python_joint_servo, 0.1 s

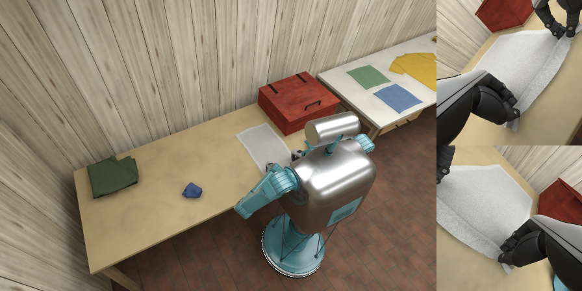R joints 17 33 -60 133 -9 -92 65, 327 -116 818, 0 0 -100, 100 -1 0, 2, tips 15 35 126, 21 52 126, 4 53 126. L joints 19 32 -62 132 -3 -84 53, 324 79 817, 0 0 -100, -96 28 0, 7, tips 15 -34 125, 21 -57 125, 4 -55 125. Torso joints 319. Base. Camera -389 737 2299, 57 -24 -78, -44 -90 -4
right.servo_j([0.288, 0.581, -1.054, 2.325, -0.159, -1.611, 1.137])
right.gripper.move(0.002)
right.move_thumb(0.015, 0.035, 0.126)
right.move_index(0.021, 0.052, 0.126)
right.move_middle(0.004, 0.053, 0.126)
left.servo_j([0.333, 0.563, -1.085, 2.299, -0.054, -1.469, 0.923])
left.gripper.move(0.007)
left.move_thumb(0.015, -0.034, 0.125)
left.move_index(0.021, -0.057, 0.125)
left.move_middle(0.004, -0.055, 0.125)
torso.move(0.319)
base.move(0.000, 0.000, 0.000)

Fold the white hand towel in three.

right.servo_j([0.292, 0.583, -1.050, 2.312, -0.150, -1.601, 1.135])
right.gripper.move(0.000)
right.move_thumb(0.015, 0.039, 0.125)
right.move_index(0.021, 0.049, 0.125)
right.move_middle(0.004, 0.047, 0.126)
left.servo_j([0.338, 0.560, -1.082, 2.284, -0.047, -1.460, 0.920])
left.gripper.move(0.000)
left.move_thumb(0.015, -0.040, 0.125)
left.move_index(0.021, -0.052, 0.125)
left.move_middle(0.004, -0.050, 0.125)
